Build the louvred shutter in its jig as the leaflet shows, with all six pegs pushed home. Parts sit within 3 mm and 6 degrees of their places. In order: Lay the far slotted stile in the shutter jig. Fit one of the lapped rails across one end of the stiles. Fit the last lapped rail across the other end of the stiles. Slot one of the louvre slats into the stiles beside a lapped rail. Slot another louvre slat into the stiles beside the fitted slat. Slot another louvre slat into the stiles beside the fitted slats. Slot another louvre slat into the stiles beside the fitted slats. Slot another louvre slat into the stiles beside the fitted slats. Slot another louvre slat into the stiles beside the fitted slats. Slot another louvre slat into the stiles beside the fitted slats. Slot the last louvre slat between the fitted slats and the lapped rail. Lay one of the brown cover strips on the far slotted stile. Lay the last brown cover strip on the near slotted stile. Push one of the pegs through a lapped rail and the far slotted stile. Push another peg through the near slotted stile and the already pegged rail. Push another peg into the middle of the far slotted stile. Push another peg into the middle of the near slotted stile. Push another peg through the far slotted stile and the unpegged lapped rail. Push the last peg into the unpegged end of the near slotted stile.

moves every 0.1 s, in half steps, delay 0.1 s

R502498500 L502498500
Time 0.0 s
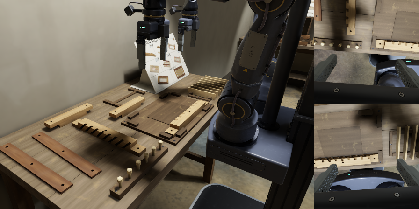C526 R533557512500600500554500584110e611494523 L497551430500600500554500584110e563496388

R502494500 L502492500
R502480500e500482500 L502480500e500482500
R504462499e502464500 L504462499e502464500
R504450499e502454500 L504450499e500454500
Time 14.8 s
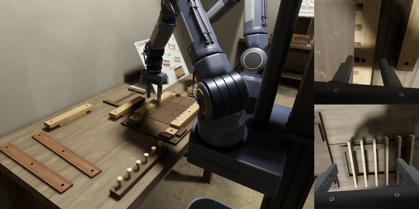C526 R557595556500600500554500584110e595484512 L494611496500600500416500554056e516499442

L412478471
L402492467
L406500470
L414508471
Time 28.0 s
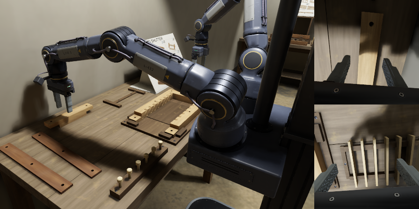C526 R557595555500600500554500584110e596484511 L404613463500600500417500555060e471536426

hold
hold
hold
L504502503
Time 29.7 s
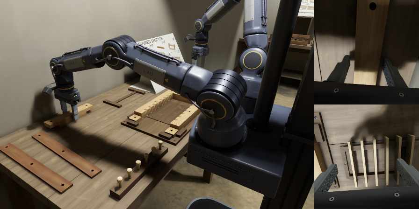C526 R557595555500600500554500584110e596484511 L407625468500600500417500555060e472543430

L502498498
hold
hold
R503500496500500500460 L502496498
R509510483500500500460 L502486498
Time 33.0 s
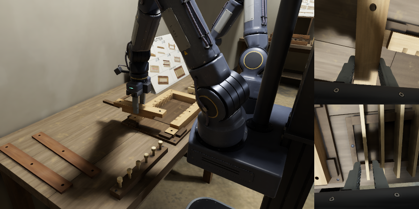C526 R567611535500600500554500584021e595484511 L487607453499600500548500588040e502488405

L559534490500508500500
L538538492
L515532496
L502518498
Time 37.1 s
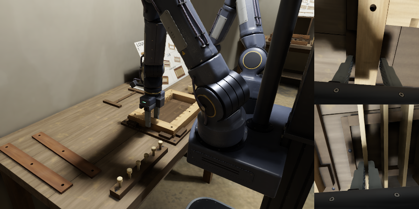C526 R567618535500600500554500584006e591486514 L497618452500600500554500584049e501491413

R472442461493500505500 L463452477
R451452431484500509500 L435458463
R434474412475500514500 L415472449500502500500
R424492398470500519500 L402486443
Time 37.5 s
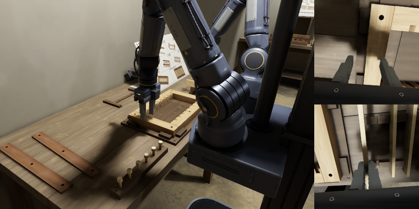C526 R560607526495600493554508584006e598482508 L488610447500600500554500584058e500489400

R423500395468500521500 L400494442500502500500
R425500396466500521500 L400496442500504500500
R425498396466500521500 L400498442
R425498396466500521500 L402498443500502502500
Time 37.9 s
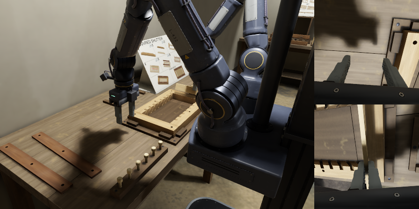C526 R544607505482594472551533579006e592485513 L466608436500600500556500583060e495492392

R423498395466500523500 L400500442500502502500
R422498397466500523500 L398500442500504502500
R426498400468500523500 L402500445
R427502402470500519500 L402502443500502500500
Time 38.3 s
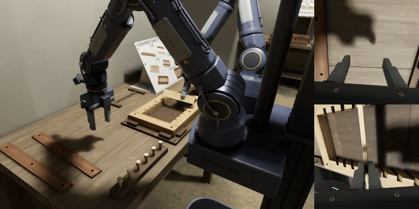C526 R527607484470582451544557569006e583493524 L445609424500600500558500582060e489497387

R433510407477502516500 L400508442500502500500
R446516426486502510500 L408522446
R467520454493502505500 L425538455500502502500
R484518475 L449544469
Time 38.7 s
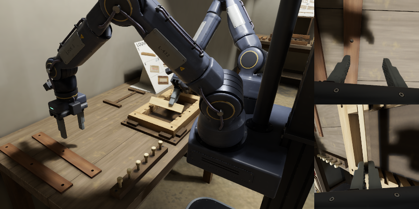C526 R514609467462571441538570560006e571507535 L425612413500600500559499581060e479507385

L476540486
L494526497
L502512500
L504502501
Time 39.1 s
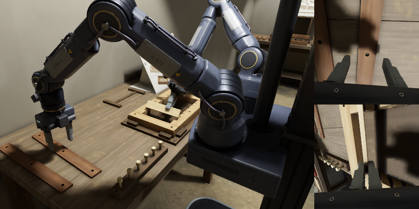C526 R513611465462571441538571560006e570510537 L420619410500600500559500581060e476511385

R502500500
hold
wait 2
R502500502 L504498503
hold
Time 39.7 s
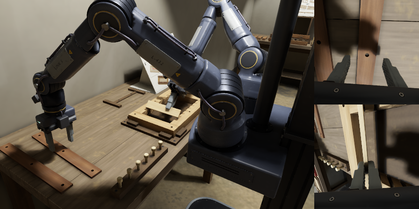C526 R513611465462571441538571560006e570510537 L420620410500600500559500581060e476511385

hold
hold
hold
R503502496
R501504494
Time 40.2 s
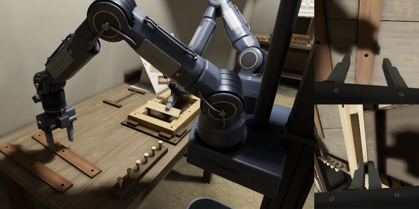C526 R513611465462571441538571560006e570510537 L421620411500600500559500581060e476511385

R499506494
R497506495
R499506496
R499508496
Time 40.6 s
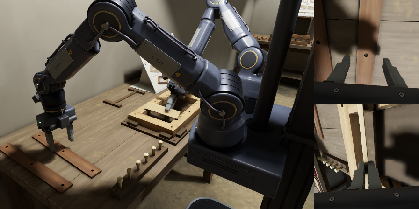C526 R512613464462571441538571560006e568512538 L420620411500600500559500581060e476511385

R499508494
R499506494
R499506494
R499508494
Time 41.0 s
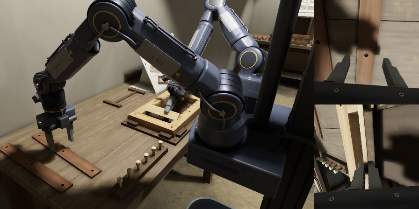C526 R512614463462571441538571560006e567515539 L420620411500600500559500581060e476511385

R497508491
R497508493
R497508493
R499508492
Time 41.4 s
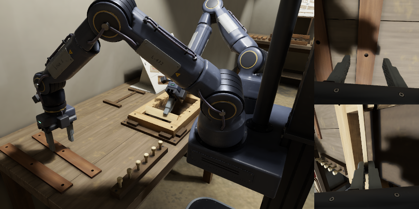C526 R511616462462571441538571560006e565518540 L420620411500600500559500581060e476511385

R499508492
R497506493
R497506493
R497508493
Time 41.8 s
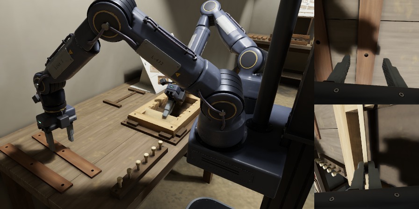C526 R510618460462571441538571560006e563521541 L420620411500600500559500581060e476511385

R497508491
R497508493
R499506494
hold
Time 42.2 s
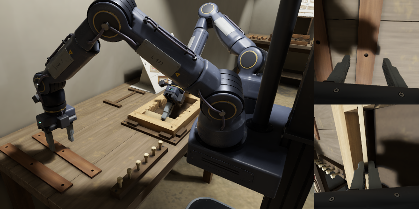C526 R509620459462571441538571560006e561524542 L420620411500600500559500581060e476511385

hold
hold
R502498500500500500510
R502500500500500500507
hold
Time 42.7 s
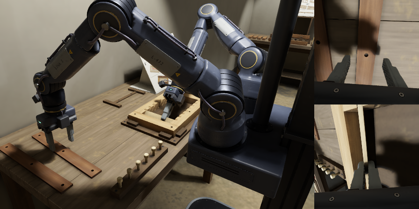C526 R509620459462571441538571560013e560524542 L420620411500600500559500581060e476511385

hold
R504496503
R507490507
R512480514
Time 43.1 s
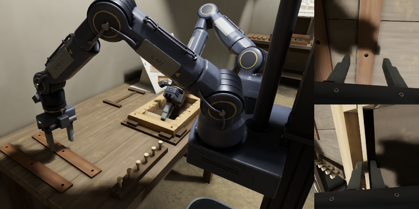C526 R509619459462571441538571560013e561523542 L420620411500600500559500581060e476511385

R517472521
R524464535500500500508
R538462553502500498500
R551466570507498495500
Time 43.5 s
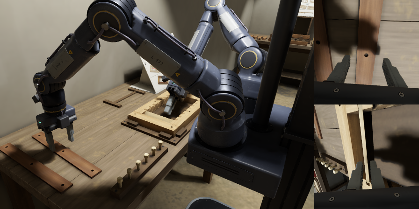C526 R514613466462571441539570560013e570511538 L420620411500600500559500581060e476511385

R563480584516500491500
R570492591522500488500
R573500598525500484500
R574504600525500482500
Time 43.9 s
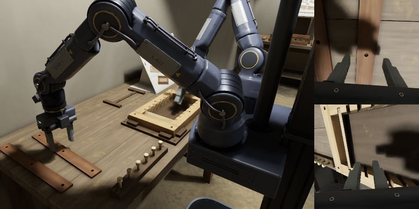C526 R527610484468581451544558568021e583494525 L421620411500600500559500581060e476511385

R576506600527500482500
R576506598527498484500
R576504600527498484500
R572504600525500482500
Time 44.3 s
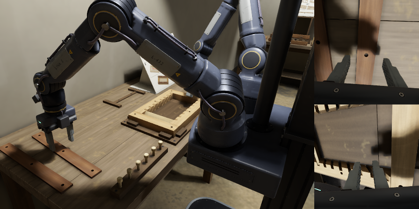C526 R543611504478592467549540577021e591487517 L421620411500600500559500581060e476511385

R574504602527500482500
R574504600527500482500
R576502602527500482500e507490483
R575502598527500484500
